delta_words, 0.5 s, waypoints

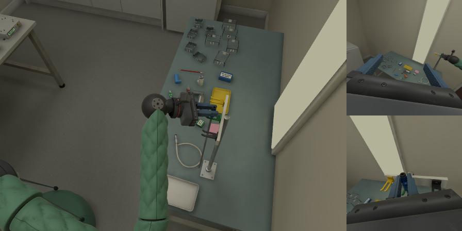R 141 718 475, 96 25 11, 11 0 -99, 16. L -561 465 893, 96 16 22, 20 10 -97, 110. Camera 1279, 0 85 53, 100 0 0

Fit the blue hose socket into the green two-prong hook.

R right 1 down 5 near 1 close 16 L right 0 tipaway 0
